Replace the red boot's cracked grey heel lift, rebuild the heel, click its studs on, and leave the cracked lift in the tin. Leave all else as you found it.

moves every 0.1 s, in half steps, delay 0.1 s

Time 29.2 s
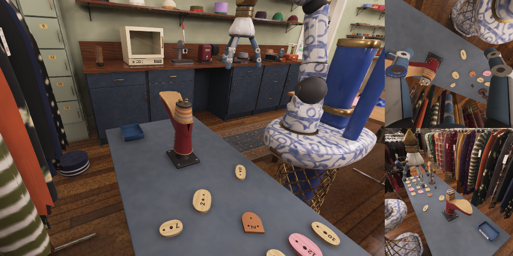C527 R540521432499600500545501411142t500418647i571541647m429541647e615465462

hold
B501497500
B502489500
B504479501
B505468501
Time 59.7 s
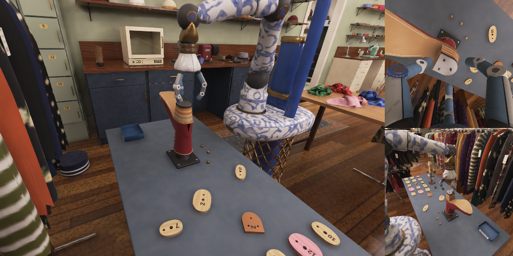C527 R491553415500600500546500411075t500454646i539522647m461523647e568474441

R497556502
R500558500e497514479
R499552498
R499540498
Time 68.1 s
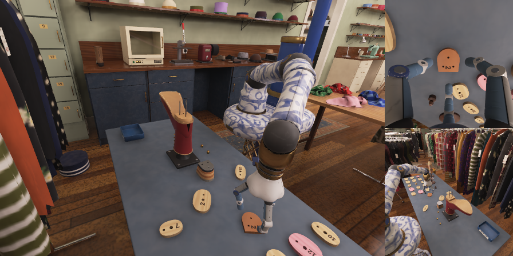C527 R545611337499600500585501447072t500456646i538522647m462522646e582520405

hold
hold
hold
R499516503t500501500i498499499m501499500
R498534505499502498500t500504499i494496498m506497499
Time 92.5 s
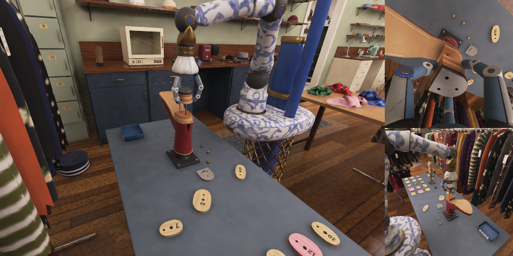C527 R491553416500600500546500411055t500467646i531519646m468518647e567474442

R500508500
R500506500
hold
hold
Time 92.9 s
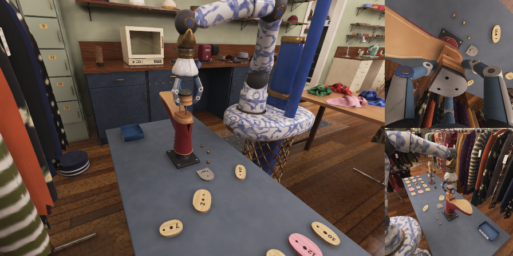C527 R491555416500600500546500411055t500467646i531519646m468518647e566474442

R500514500
R500530500
R500540500
R498542501e497512483
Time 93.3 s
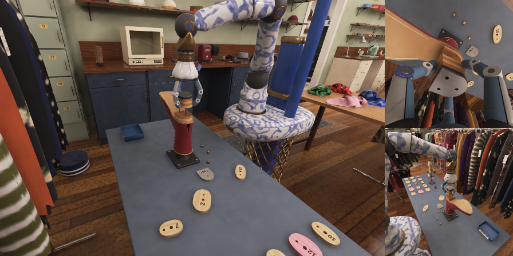C527 R491559416500600500546500411055t500467646i531519646m469518647e566475441

R498536501
R500526500
R500512500
Rt500506499i490494497m511496497
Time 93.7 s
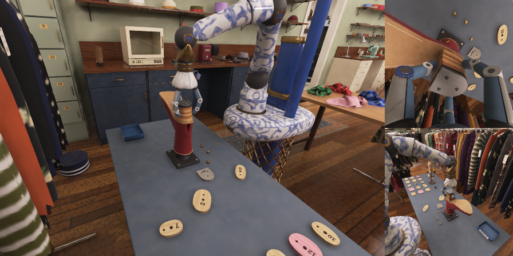C527 R491566416500600500546500411055t500467646i531519646m468518647e565477438

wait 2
Rt500503499i495498499m506498499
Rt500500499i500501500m500500501
Rt500499500i500501500m499500500
Rt500499500i501501500m499501500
Rt500498500i501501500m498501499
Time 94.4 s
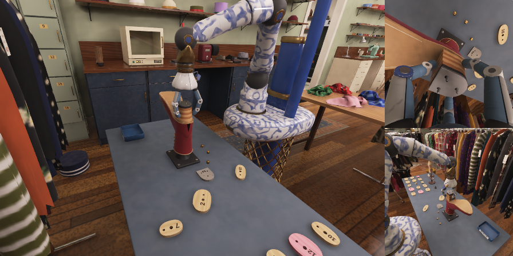C527 R491566416500600500546500411058t500465646i533519646m467518647e565477438

Rt500497500i502502500m498502500
Rt500494500i504503500m496503500
Ri503502500m497502500
hold
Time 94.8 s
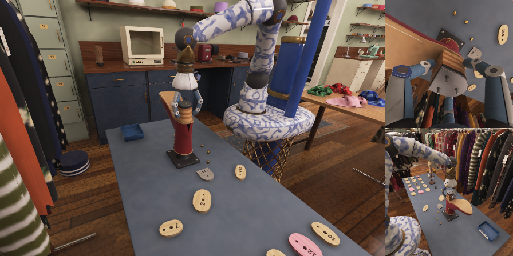C527 R491566416500600500546500411067t500459646i536521646m464521647e565477438

hold
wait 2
R500482500
R500454500
R501436502
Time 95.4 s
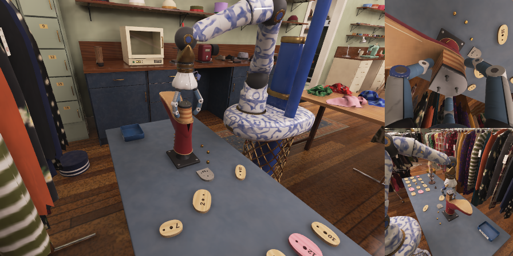C527 R491563415500600500546500411068t500458646i536521646m463521647e566475440

R501434502
R500452500500502500500e507492508
R500478500
hold
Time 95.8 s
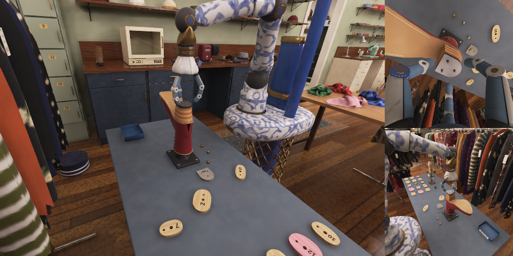C527 R491552416500600500546500411068t500458646i536521646m463521647e567473442

hold
Rt500499500
Rt500493502i505503502m495503502
Rt500481504i516509503m484509503
Rt500471502i527515501m473515501
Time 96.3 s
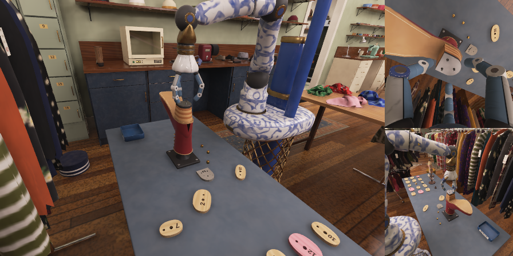C527 R491552416500600500545500411075t500454648i539523648m461523648e567473442

Rt500469498i528516498m472516498
Rt500479497i520511497
Rt500488498
Rt500495499
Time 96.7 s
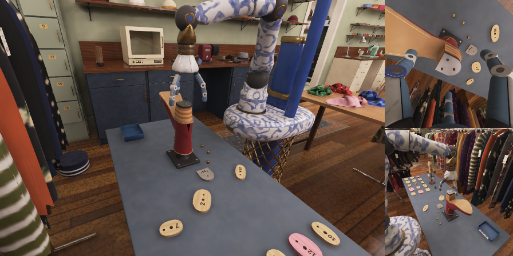C527 R491552416500600500545500411142t500420647i569540647m431539647e567473442

hold
R500498500t500506500i498499500m502499500
R506488499t500512500i493496500m507496500
R514482497t500512500i490494500m510495500
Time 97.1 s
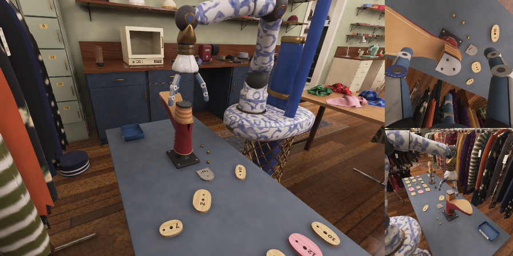C527 R491551415500600500545500411142t500421647i569540647m431539647e567473443

R525498495t500509499i491495499m509495499
R533518493t500506499i491495499m509495499
R535528492t500505500i490495500m509495500
R533532493t500505500i489494500m510494500
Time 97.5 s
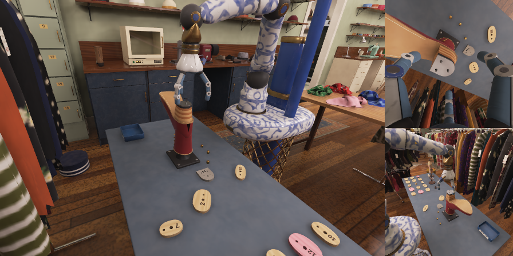C527 R497552414500600500546500411115t500434646i557533646m444533647e571471445

R530534492t500506500i489494500m511494500
R530534492t500507500i490494500m510494500
R530536492t500508500i490494500m510494500
R528536493t500508500i490494496m510494496e515504494
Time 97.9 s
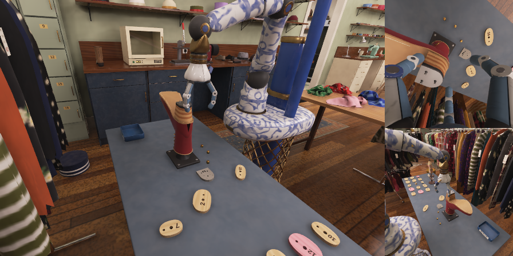C527 R504560413500600500546500411092t500441647i544526647m456526647e574471445

R527536494t500509500i490494492m510494492e513506490
R524538493t500509500i494496494m506496494
R522540494t500509498i496497494m504497494
R522542494t500511493i498499497m502499497
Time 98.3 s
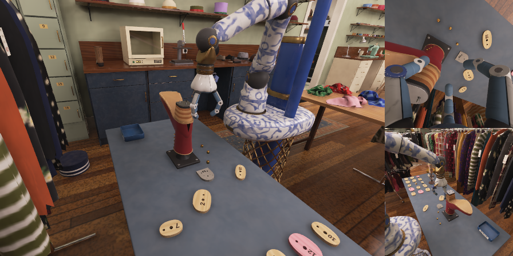C527 R509568411500600500546500411067t500452647i533519640m467519640e576472443

R520542495t500509494i499499499m501500499
R519542496t500503502i495497498m505497498
R514542497t500500501i500500499m500500499
R514544497t500503496i500501500m500500499e502512478
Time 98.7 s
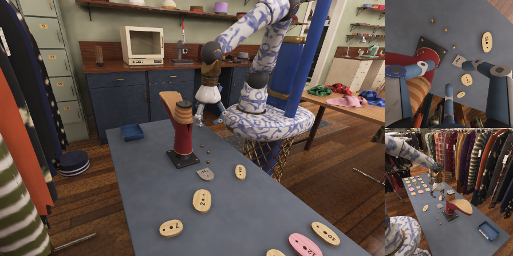C527 R513578410500600500546500411056t500461643i529517637m470517637e577473441

R512544498t500505495i498499499m502499499e501514477
R512544498t500501497i501501501m499501501e498514480
R511546499t500500498m499501501e495516480
R508546498
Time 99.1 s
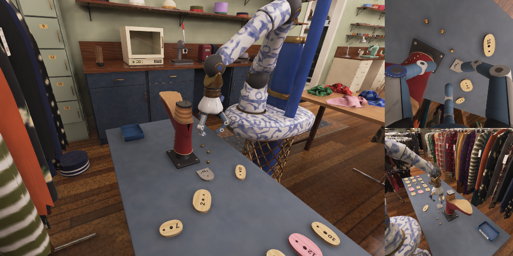C527 R516587410500600500546500411054t500464639i530517637m470517637e577477436

R507544496
R506544499
R504546500
R503546498
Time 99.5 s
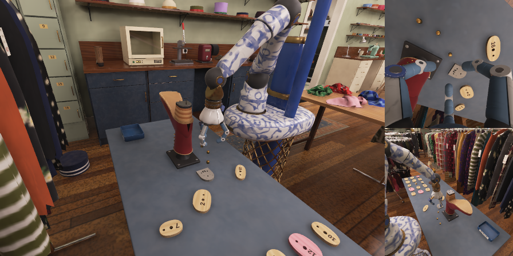C527 R518598409500600500546500411055t500464637i531518638m469518637e574480431

R503546498e489522476
R503546501e487524477
R501546502e484522479
R500544500e482522480
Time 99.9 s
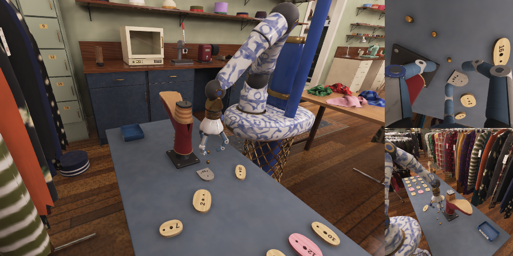C527 R519608409500600500545500411056t500464637i531518638m469518637e571486426

R502534499
R500522500
R501510502
hold
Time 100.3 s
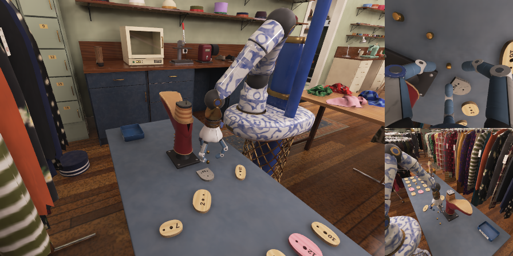C527 R519615409500600500545500411056t500464637i531518638m469518637e568488424

hold
hold
hold
R500508500t500505496i496498495m504498495
R499514498t500505495
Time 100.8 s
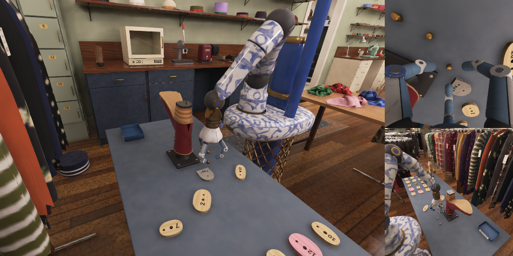C527 R519615409500600500545500411053t500465636i530518637m470517636e568489423

R499516498i496498496m504498496
R500516500i497498499m503498499
R498514501i495497500m504497500
R498512501t500501500m504497500
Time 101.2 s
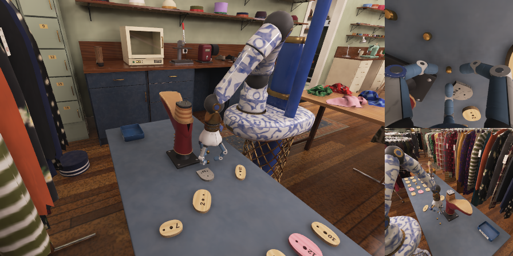C527 R519619409500600500545500411043t500469632i525515633m475515633e566491422

R500510500t500502500i496497500m504497500
R500510500t500503500i495497500m505498500
R500508500i495497500m505498500
R500504500t500506500i495497500m505498500
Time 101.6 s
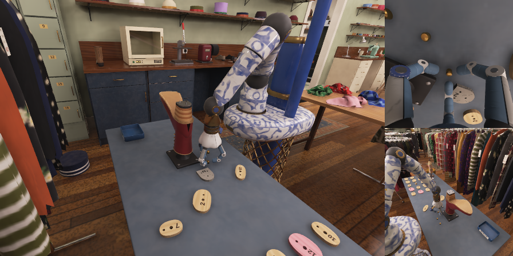C527 R518621409500600500545500411033t500472632i519511633m480512633e565492421

R500502500i495497500m504497500
Rt500505500i495497500m504497500
Rt500504500i495497500m504497500
Rt500504500i495497500m505497500
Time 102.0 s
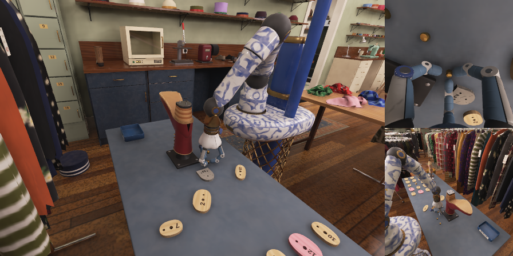C527 R519621409500600500545500411021t500478632i514508633m485509633e565492421

Rt500504500i495497500m505497500
Rt500505500i495497500m505497500
Rt500505500i495497499m505497499
Rt500505500i499500499m500500499
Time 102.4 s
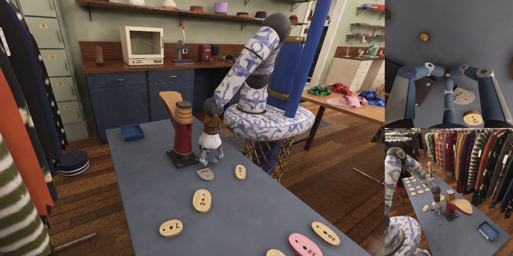C527 R519621409500600500545500411009t500484633i508505633m490505633e565492421

Rt500505500
Rt500502498i496497497m504498497
Rt500501498i494496497m506496497
Rt500501498i494496497m507496497
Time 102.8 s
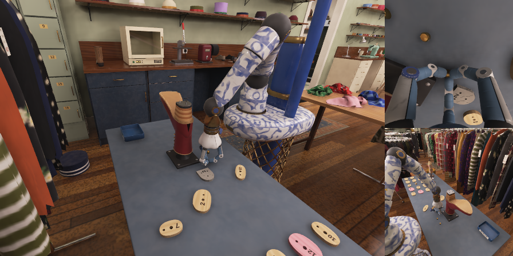C527 R519621409500600500545500411007t500485632i508504633m490505632e565492421

R500498500t500503498i493497496m507497497
R500490500t500505497m507497496
R500474500i492497495m508496495
R501442502t500506496m509496494e530470520
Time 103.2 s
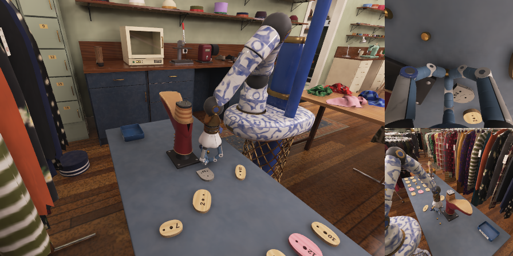C527 R518619409500600500546500411007t500485633i507504633m491505633e566490422

R500412500i491496494m509495493e542456534
R498390501t500507495i490495493m510495492e544446546
R494378501e540444555
R490374503t500508495i489495492m512494491e533448559
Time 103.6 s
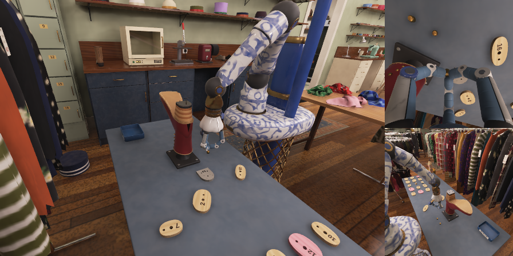C527 R518596409500600500546500411007t500485632i507504633m491505633e575479432

R486372503e524456560
R479374503e515464556
R471376505e503472546
R456384507e490484531
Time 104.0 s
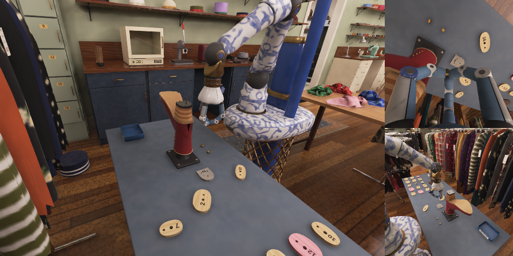C527 R513569409500600500546500411007t500485633i507504633m491505633e578471445

R440396508e477496513
R425416510e466506492
R421436510500498500500e458514478
R438474507
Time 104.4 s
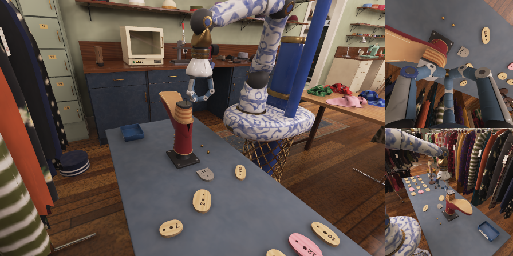C527 R499551411500600500546500411007t500485633i507504633m491505633e572471444

R459506505
R480520502
R494524501
R498520501
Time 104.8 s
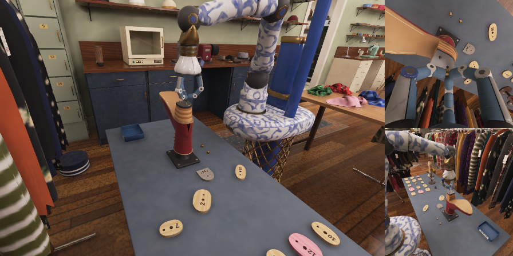C527 R493554412500600500546500411007t500485633i507504633m491505633e568474441

R500516500
R500510500
hold
hold
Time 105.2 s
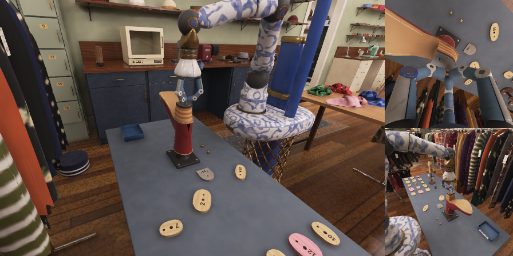C527 R493555412500600500546500411007t500485633i508504633m491505633e568474441

R500500500
R502494499
R502500499
R502510499i488495491m512493490
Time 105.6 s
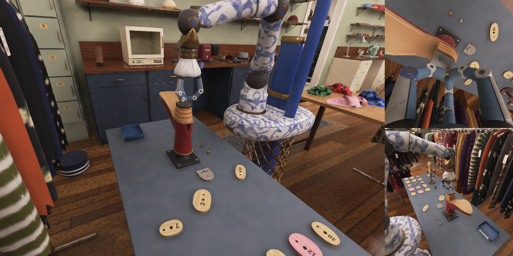C527 R493554412500600500546500411007t500485633i508504633m491505633e568474441

R502512499
hold
hold
R500500500
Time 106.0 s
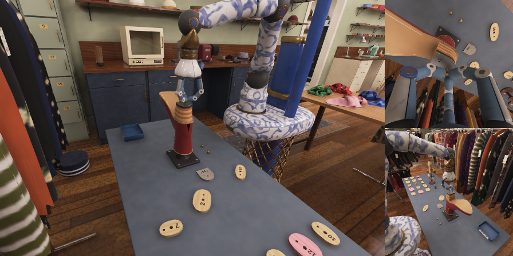C527 R493555412499600500546500411007t500485633i508504632m491505632e568474441

R500492500
R499500498
R499510498
R497512499
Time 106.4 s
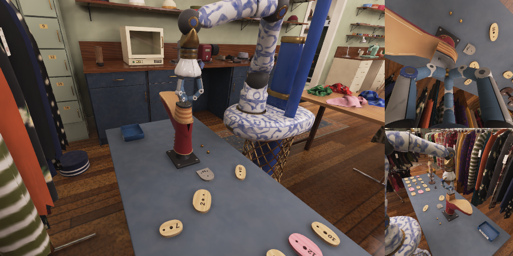C527 R493555412500600500546500411007t500485633i507504633m491505633e568474441

hold
R498500501
Rt500508494i488496492
R498502501t500510493i486494490m514492488
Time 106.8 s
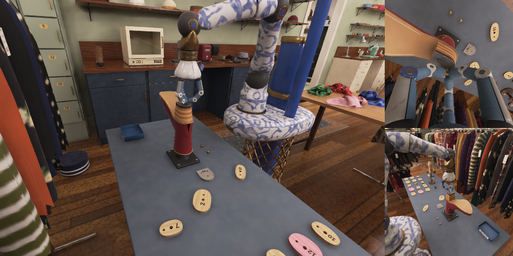C527 R493556412500600500546500411007t500485633i507504633m491505633e568474441

R498510501t500514490i481491485m519489483
R498518501t500514489i481491484m519488482e500508488
R497526499
R497530499t500514490i481489482
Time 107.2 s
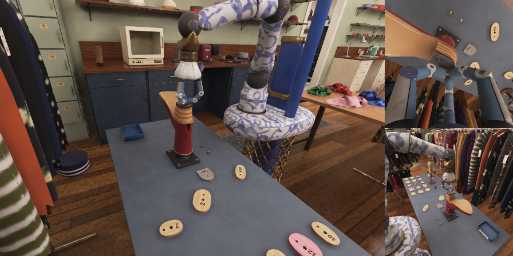C527 R493557412499600499546500411007t500485632i508505632m491506632e568475440

R497530499t500514491i481489483m520489483
R497528499
R497516499
R497502499
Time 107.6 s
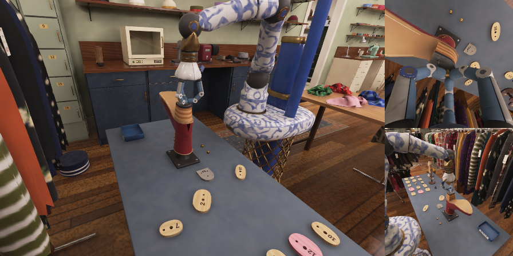C527 R493557412499600500546500411008t500485631i508505631m491506631e568475440

R497496499
R497492499
R498492501
hold
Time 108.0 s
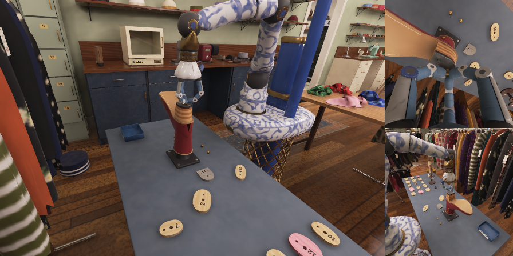C527 R493556412500600500546500411007t500485633i508504633m492506633e568474441

Rt500514489i480489481m519488482
hold
Rt500511492i484491487m515491487
Rt500504497i494497496m505497496
R498496501t500499500i501500500m499500500
Rt500498500i501501500m499501500
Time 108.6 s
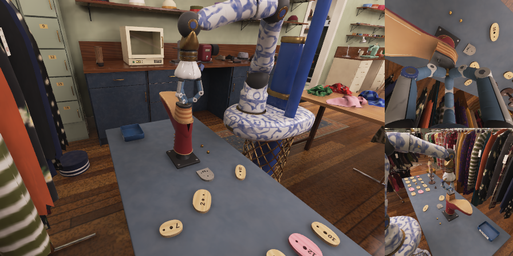C527 R493556412500600500546500411007t500485633i508504634m492506634e568474441

Rt500497500i502501500m498501500
R500500500t500497500i502501499m497502500
Rt500495500i506504500m493504500
Rt500491499i511507499m489506499
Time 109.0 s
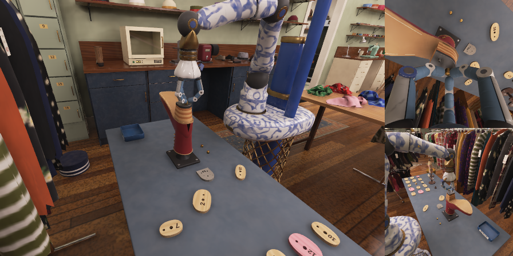C527 R493556412500600500546500411014t500481633i511506633m488508633e568474441

R500496500t500490500i512507499m489506499
R500486500t500495500
R503478501i505503500
R513476507
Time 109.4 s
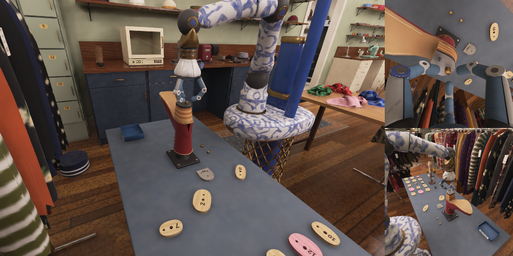C527 R493553412500600500546500411036t500473633i522513632m478513632e568474442

R525482516
R546508529500496500500e532476537
R565540539500492500500e539472549
R575564543502490499500e534472552
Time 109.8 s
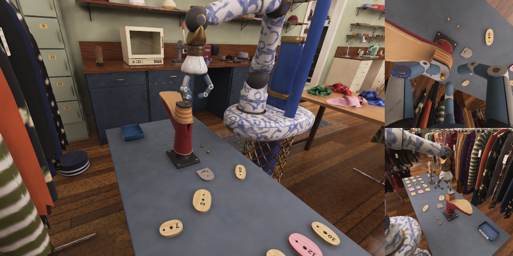C527 R503555417499600499549500413037t500473633i523513632m477514632e575468450

R572580542502488499500e523478545
R558596534500488500500e510492517
R547606526500488500500e499506487
R534612520502486499500e489518460
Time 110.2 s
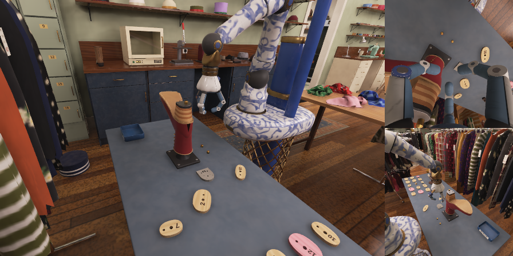C527 R516575425499600500557500418037t500473633i523513632m477514632e577466454

R524614514502486499500e477528442
R514616508500488500500e465538433
R508616507498488501500e452544435
R505606504498492501500
